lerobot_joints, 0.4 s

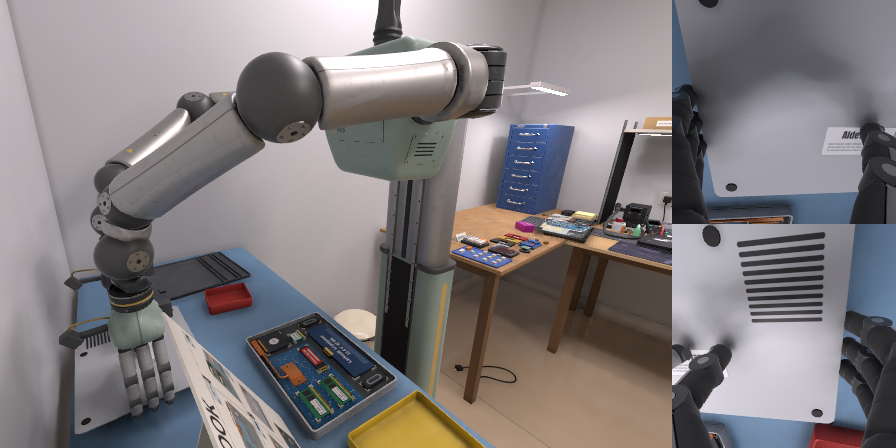R joints 85 17 -124 63 -49 16 -133, 622 -142 62, -1 14 -99, 8 -99 -14, 90, tips 0 -55 145, 23 53 146, 0 53 146, -23 54 147. L joints 85 3 -125 60 -51 14 -112, 606 32 62, 1 -10 -100, 9 -99 10, 126, tips 0 76 145, 23 -75 146, 0 -75 146, -23 -75 146. Torso joints 852. Base. Camera 583 598 482, -53 -80 -28, -83 55 3
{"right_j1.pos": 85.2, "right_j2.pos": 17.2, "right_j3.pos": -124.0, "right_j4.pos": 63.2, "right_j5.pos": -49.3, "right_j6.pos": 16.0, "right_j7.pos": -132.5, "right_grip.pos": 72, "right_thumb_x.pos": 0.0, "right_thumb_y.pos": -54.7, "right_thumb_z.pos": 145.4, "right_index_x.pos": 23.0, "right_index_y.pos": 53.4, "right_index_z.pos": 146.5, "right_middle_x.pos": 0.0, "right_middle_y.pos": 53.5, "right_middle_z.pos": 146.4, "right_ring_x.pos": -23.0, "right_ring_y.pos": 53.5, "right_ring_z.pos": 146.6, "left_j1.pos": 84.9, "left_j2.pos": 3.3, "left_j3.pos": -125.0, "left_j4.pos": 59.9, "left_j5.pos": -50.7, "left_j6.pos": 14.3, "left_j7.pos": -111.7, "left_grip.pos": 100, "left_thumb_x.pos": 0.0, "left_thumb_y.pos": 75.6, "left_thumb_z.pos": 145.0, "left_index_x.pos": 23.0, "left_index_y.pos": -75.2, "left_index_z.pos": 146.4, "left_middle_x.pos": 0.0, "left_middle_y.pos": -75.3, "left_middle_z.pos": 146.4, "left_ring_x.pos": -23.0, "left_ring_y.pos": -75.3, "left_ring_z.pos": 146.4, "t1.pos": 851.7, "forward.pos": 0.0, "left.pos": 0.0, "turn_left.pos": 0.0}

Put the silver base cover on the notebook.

{"right_j1.pos": 86.5, "right_j2.pos": 22.8, "right_j3.pos": -122.2, "right_j4.pos": 77.4, "right_j5.pos": -49.4, "right_j6.pos": 8.5, "right_j7.pos": -127.6, "right_grip.pos": 60, "right_thumb_x.pos": 0.0, "right_thumb_y.pos": -54.3, "right_thumb_z.pos": 145.5, "right_index_x.pos": 23.0, "right_index_y.pos": 47.1, "right_index_z.pos": 147.3, "right_middle_x.pos": 0.0, "right_middle_y.pos": 47.4, "right_middle_z.pos": 146.6, "right_ring_x.pos": -23.0, "right_ring_y.pos": 47.3, "right_ring_z.pos": 146.5, "left_j1.pos": 86.5, "left_j2.pos": 8.9, "left_j3.pos": -122.7, "left_j4.pos": 74.4, "left_j5.pos": -50.9, "left_j6.pos": 6.9, "left_j7.pos": -106.5, "left_grip.pos": 93, "left_thumb_x.pos": 0.0, "left_thumb_y.pos": 75.7, "left_thumb_z.pos": 144.9, "left_index_x.pos": 23.0, "left_index_y.pos": -68.2, "left_index_z.pos": 148.9, "left_middle_x.pos": 0.0, "left_middle_y.pos": -68.3, "left_middle_z.pos": 148.8, "left_ring_x.pos": -23.0, "left_ring_y.pos": -68.3, "left_ring_z.pos": 148.9, "t1.pos": 851.7, "forward.pos": -0.2, "left.pos": 0.2, "turn_left.pos": 0.0}
